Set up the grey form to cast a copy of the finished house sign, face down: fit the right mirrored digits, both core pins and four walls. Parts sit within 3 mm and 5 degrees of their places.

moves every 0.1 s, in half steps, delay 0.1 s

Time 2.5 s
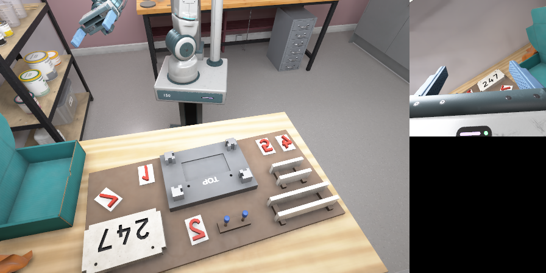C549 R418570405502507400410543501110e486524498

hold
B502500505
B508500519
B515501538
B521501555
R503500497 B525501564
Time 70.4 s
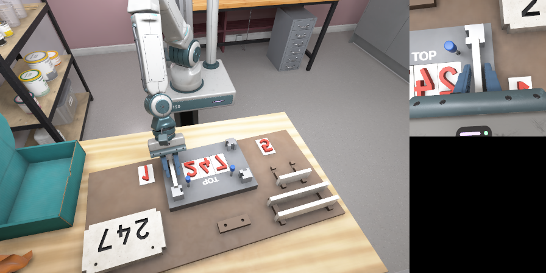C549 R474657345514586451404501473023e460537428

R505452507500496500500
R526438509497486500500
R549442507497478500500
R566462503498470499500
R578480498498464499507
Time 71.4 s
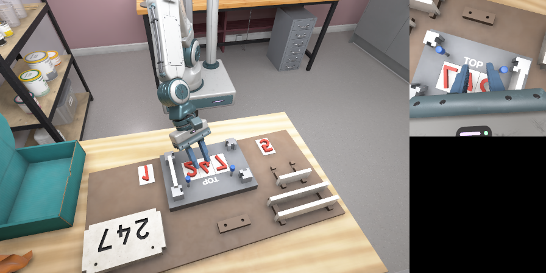C549 R503642346537584459425501434030e470533432

R584498498497462497500
R582498499497462497500
R582498499498462496500
R582500499498462496500
R582500499498462496500
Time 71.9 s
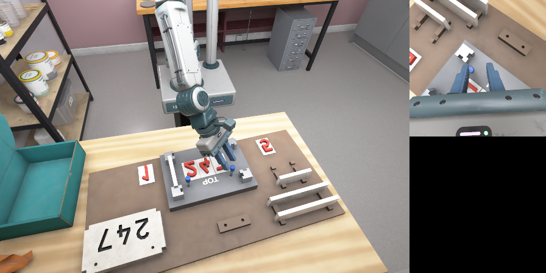C549 R524642345550582473452500412030e473537424

R581498501498462496500
R579498499498462496500e512528458
R579498499498462496500e516532456
R579500499500464497500e522534456
R581500501500462497500e528538455
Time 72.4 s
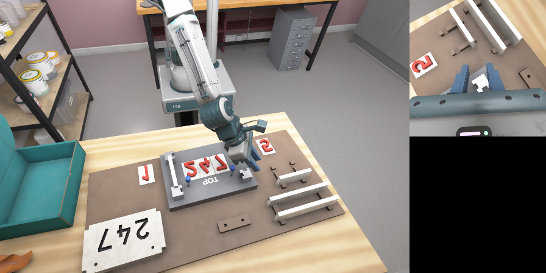C549 R543642345559580489481500402030e476543415

R581502501500462494500e530542455
R579508499500462494500e535548453
R574518500501464496500
R562534501500468497500
R547546501500476497500
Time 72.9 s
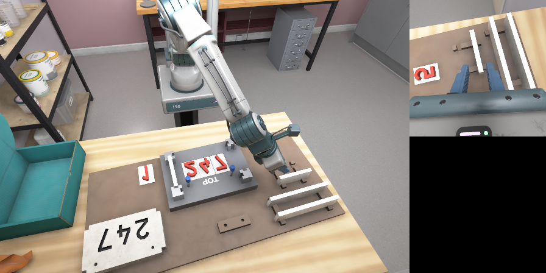C549 R564644345562578510515500401030e485555403

R526544501500486497500
R510534501
R500518500
R500506500
hold
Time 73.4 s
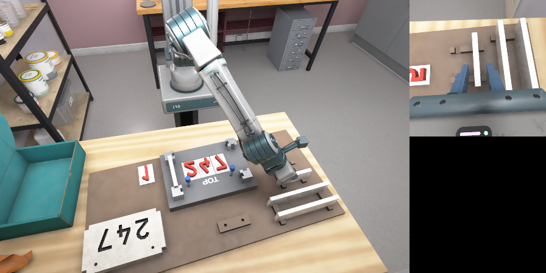C549 R571653346561577517527500404030e489564396

hold
R510512506
R522524511500500503500
R532536514
R535540511
R528536508
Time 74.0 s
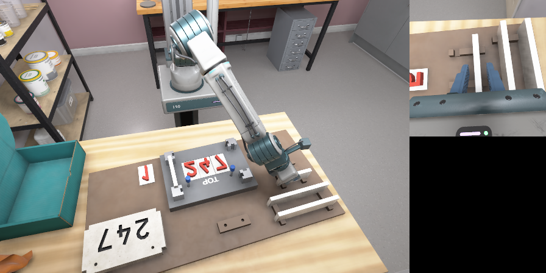C549 R576659348560578517527500404030e493567395

R517524504
R510512503
hold
R500500500
hold
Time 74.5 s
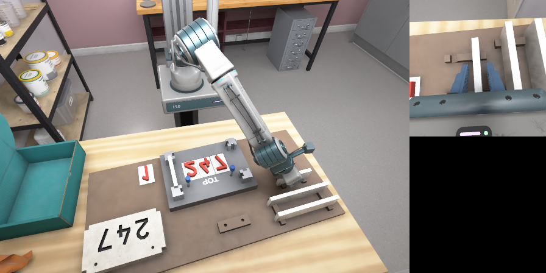C549 R579663349560578517527500404030e495569394

hold
hold
R500500500500500500470
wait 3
R498488499
R498466499
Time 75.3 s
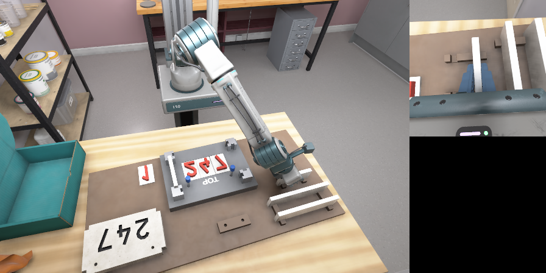C549 R579663349560578517527500404011e495569394

R494446500500508500500
R483442504500522500500
R472450505500532500500
R465462507499536502500
R465472507500536503500
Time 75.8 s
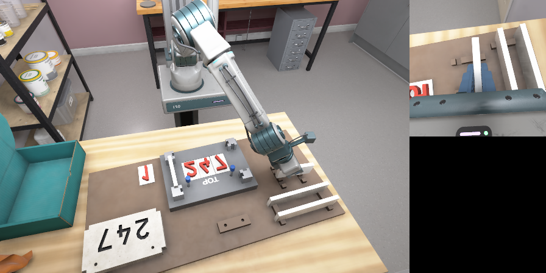C549 R576652349562578509513500401011e492559401

R464480509502536501500
R461484509500536500500
R459486507499538502500
R459486507500538503500
R461488509502538501500
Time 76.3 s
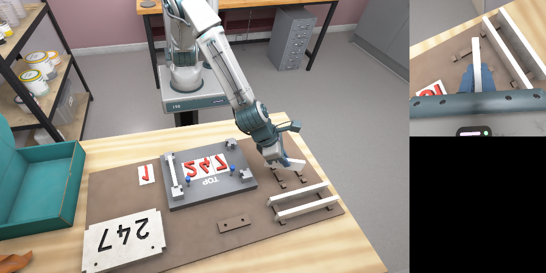C549 R566647351561579488480500402011e487546412

R458490509502536501500
R457492508500536503500
R458492509500538503500
R460492510502538501500
R458492509500538500500
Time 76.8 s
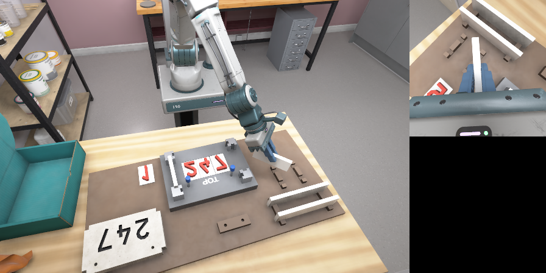C549 R556644353552580469449500414011e485538423

R457492508500538500500
R457492511502538501500
R457494511500536503500
R458494512500536503500
R457496511502538501500
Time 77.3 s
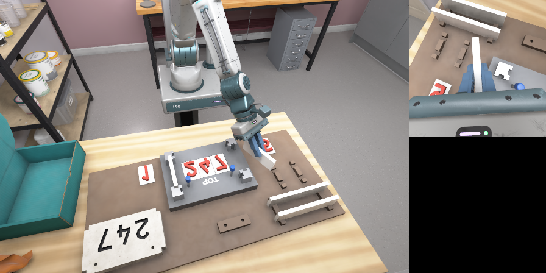C549 R545642356539580454423500436011e488532434

R457496511502536501500
R460498510502534501500
R464500509502530501500
R472502508502526501500
R476508506502520501500
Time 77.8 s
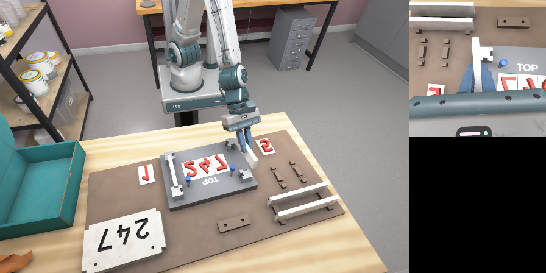C549 R533641358521581445406501465011e501529448

R483516504500512500500
R489518501500506500500
R493512499
R500506503
hold
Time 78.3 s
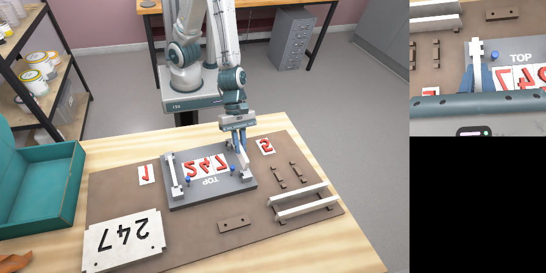C549 R530644359517581444404501473011e501530446

hold
hold
hold
R500502500499502502500
R500506503
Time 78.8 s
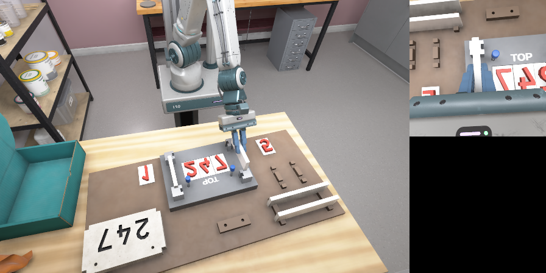C549 R530644359516581444404500473011e501530446

R502510507
R499510507
R502508507498500499500
R502508504
R500508500
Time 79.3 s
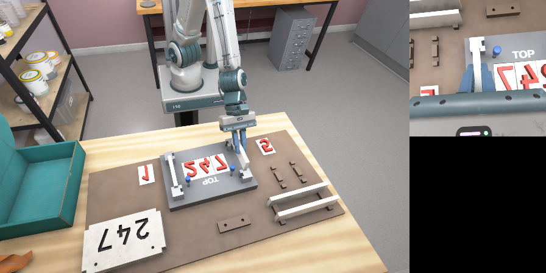C549 R531647361516581443404500474011e499530444

R500508500
R501508498497500500500
R500508500496500499500
R500508500494500498500
R500508500494500498500
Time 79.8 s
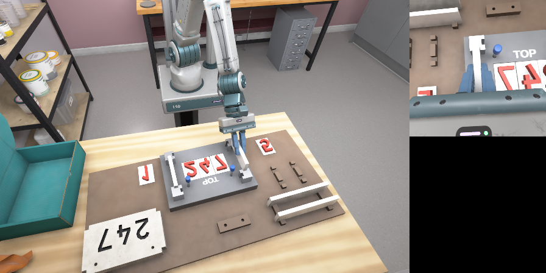C549 R531649361516579441404500473011e497531440

R500508500496500499500
R500510500
R500512500
R500512500498500499500
R500512500
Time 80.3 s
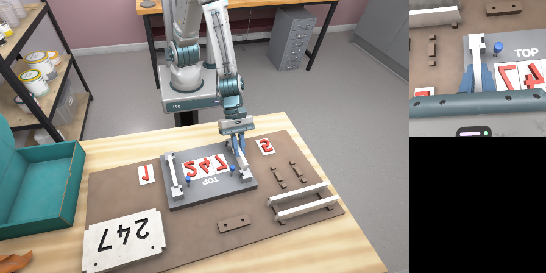C549 R530652361517578439404500473011e495532436

R500512500
R500512500
R500512500
R500510500
R500510500
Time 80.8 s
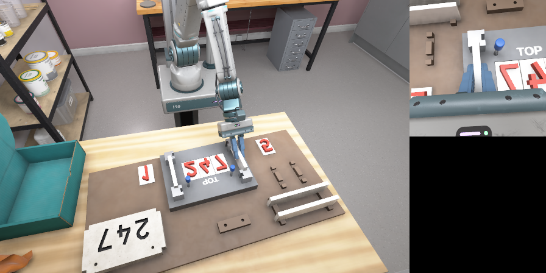C549 R530655361517577439404500473011e495533433

R500510500
R500508500
hold
hold
R500500500500500500500
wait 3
R500500500500500500512
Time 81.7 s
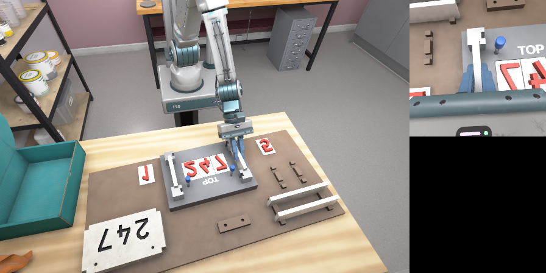C549 R530656361517578439404500473011e495534432

hold
hold
hold
R499492502
R499474504
R503458505500496500500
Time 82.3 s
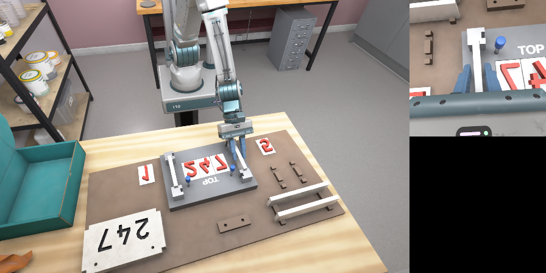C549 R530655361517578439404500473023e494533434

R517454499500486500500
R530464486502474501500
R536478476502466501500
R540490474502464501507
R540494474502464501500
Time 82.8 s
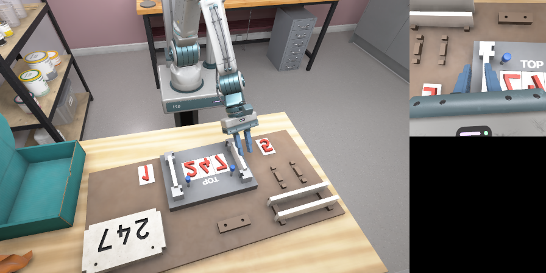C549 R536647359526578443409500458023e491531438

R542496475502462501500
R540498474501462498500
R539498473501462498500
R539498473500464500500
R540498474502464501500
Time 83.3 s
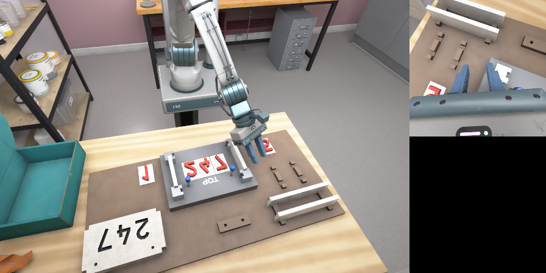C549 R547646351544579457430499428030e481537423

R539500476502462501500
R538500474503462500500
R538500474500464500500e474544447
R539498476500464500500e482546448
R538500477500462500500
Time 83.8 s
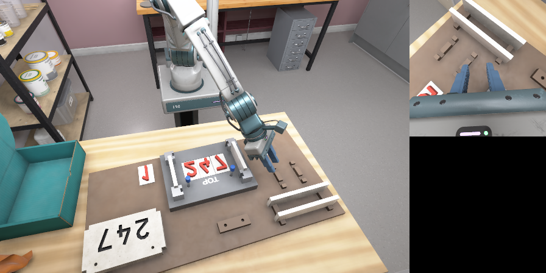C549 R557646345554580474457499410030e476548410

R536500476500462500500
R536500476502464501500
R538500474502464501500
R538502474500464500500
R535504475499462502500
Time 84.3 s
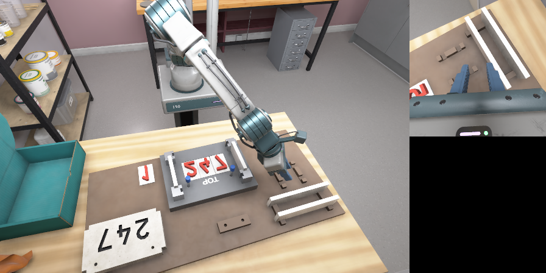C549 R567646339558581494490500401030e478561398

R534506476499464502500
R535510477500466500500
R529516478502468501500
R523520483500474503500
R513526490499484502500
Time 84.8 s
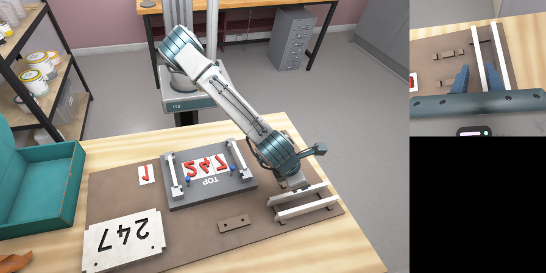C549 R575648333556582512521500402030e487577389

R507524498498492499500
R501512498
hold
hold
hold
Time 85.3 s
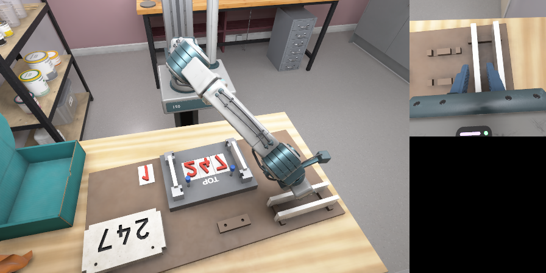C549 R577652332556582515526499404030e488580387

R509516505502500501500
R521530510
R529544512e516528490
R529546512
R525540508
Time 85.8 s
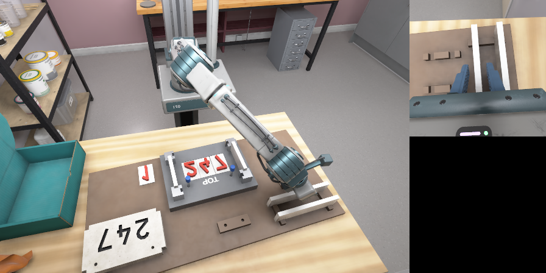C549 R581659334555582515526500404030e491583386

R519526506
R509512502
hold
R500500500
hold
R500500500500498500470
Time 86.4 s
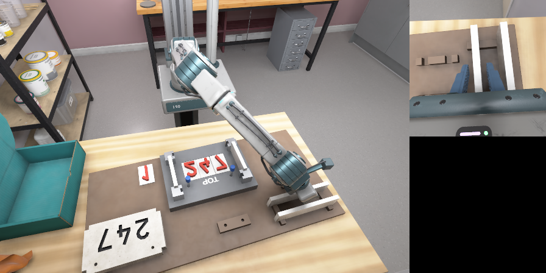C549 R584664335555582515526500404030e494587385

hold
R500500500500500500500
hold
R500496500
R500478500
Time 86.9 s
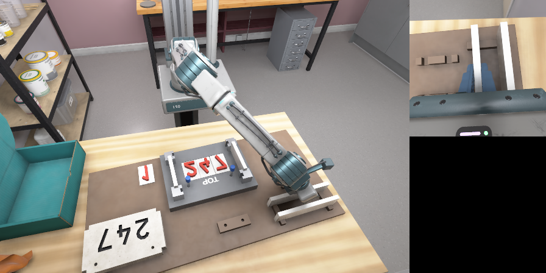C549 R584664335555582516527500404012e494587385

R494456500
R475436502
R451432505
R424442506
R407458507e425452517
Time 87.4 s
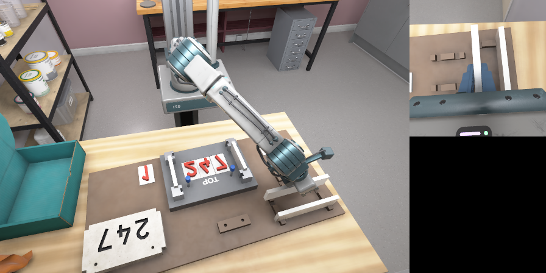C549 R575650335555582515526500404012e486576389

R397474510500500503500e419460518
R394480510
R394484510
R396486508
R396488508502498501500
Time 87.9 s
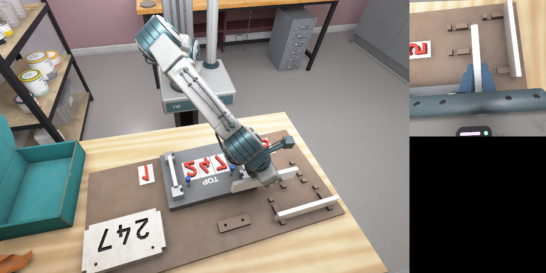C549 R548644338555583515526500403012e466566395

R394486510
R394488510e434480531
R396488508499500502500e437484531
R405494506e447488528
R421500506e458494522
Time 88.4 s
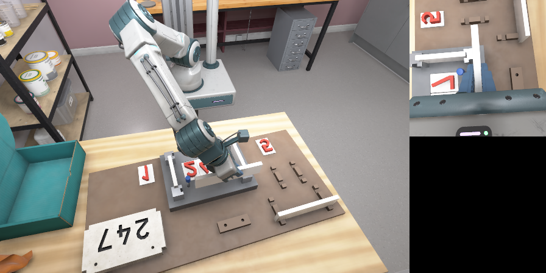C549 R524642339554583514527500404012e453562401

R448512506
R472520502
R492518501
R497510500
hold
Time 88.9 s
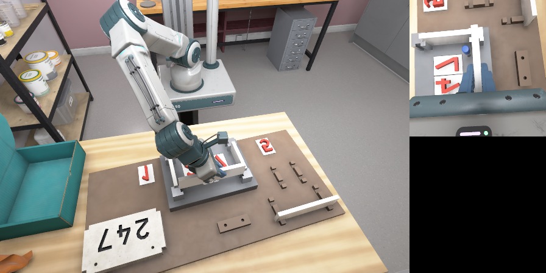C549 R514645340554583515527500404012e446562404

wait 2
R502502501
R503506500500500503500
R504510498
R504510498
R500512500
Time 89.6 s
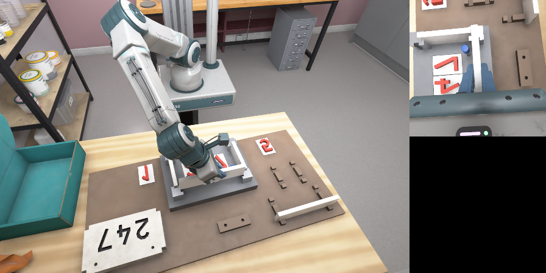C549 R515647340552584515527500404012e447563403

R500510500
R503508500501500498500
R504506501
R502506501501500496500
R499508502
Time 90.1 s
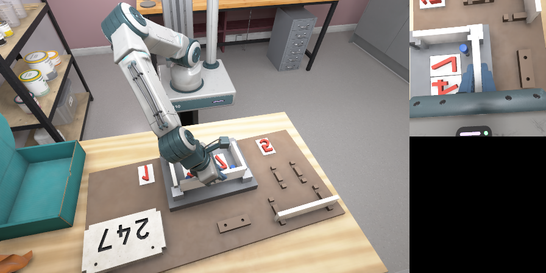C549 R515649340553583515527501404012e446564402

R499510502
R500510500501500498500
R500510500
R500510500
R500512500
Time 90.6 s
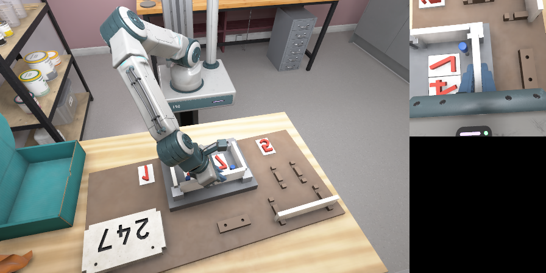C549 R515652340555582516527501404012e445566401

R500512500
R500512500
R500510500
R500510500
R500510500
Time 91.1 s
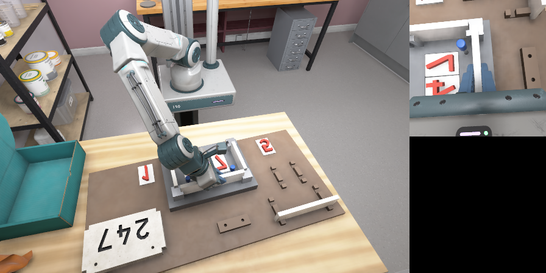C549 R515655340555582516527501404012e445567400

R500510500
R500508503
hold
hold
R500502500500500500500
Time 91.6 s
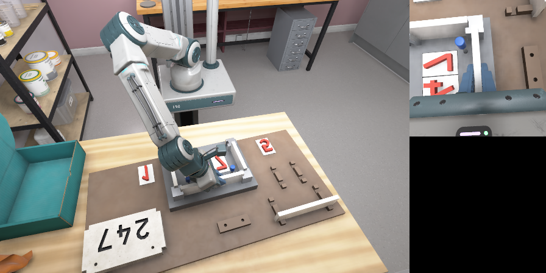C549 R515657340555582516527500404012e445568400

hold
R500502500500500500512
hold
hold
hold
R498488499
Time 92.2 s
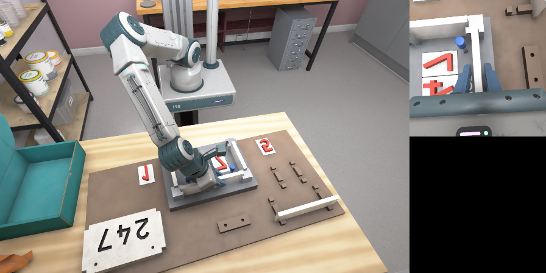C549 R515657340555582516527500404024e445568400

R496470499e495490509
R506454492
R530450486
R563458478497500500500
R586476473
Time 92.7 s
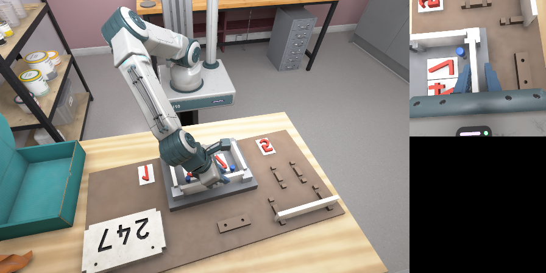C549 R521647338555582515527500404024e449565400

R597490472496500499510
R601498471e561526465
R600498472497500497500
R600500472497500497500
R600500472496500499500
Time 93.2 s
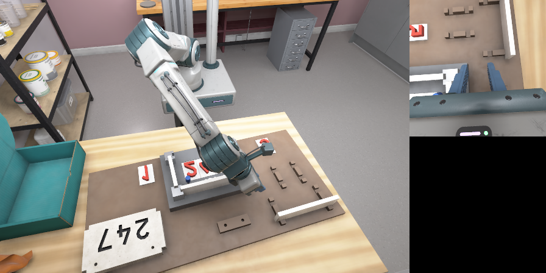C549 R546646330556582513527497404034e466571392

R601500471
R601500471496502499500
R598504471496502499500
R590510474
R579518478496500499500
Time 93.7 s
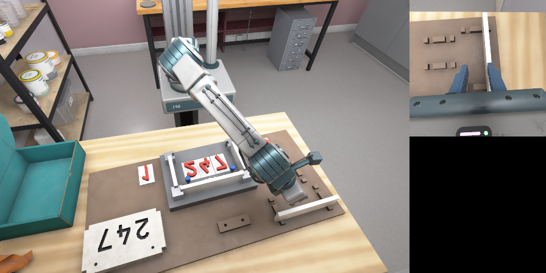C549 R572646323556582511527495404034e488581387

R557526483
R529528491
R511524496
hold
R500502500
